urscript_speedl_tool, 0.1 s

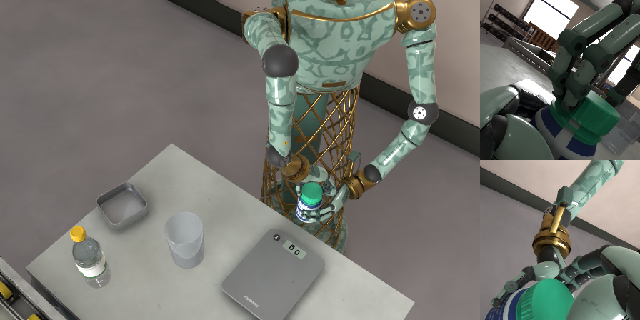R 172 1062 761, 0 100 0, 99 0 16, 45, tips 13 9 105, 17 67 105, 4 66 105. L 161 1110 762, -99 13 7, 7 4 100, 49, tips 11 -10 104, 17 -71 105, 2 -72 105. Camera 1182, -1 78 63, 100 1 0

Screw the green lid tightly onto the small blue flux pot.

speedl(in_tool([-0.004, 0.003, -0.007, 0.01, 0.01, 1.35]), a=5) # right
rq_move(161) # right
set_thumb([0.000, 0.000, 0.000]) # right
set_index([0.000, 0.000, 0.000]) # right
set_middle([0.000, 0.000, 0.000]) # right
speedl(in_tool([0.000, 0.000, 0.000, 0.00, 0.00, 0.00]), a=5) # left
rq_move(146) # left
set_thumb([0.000, 0.000, 0.000]) # left
set_index([0.000, 0.000, 0.000]) # left
set_middle([0.000, 0.000, 0.000]) # left
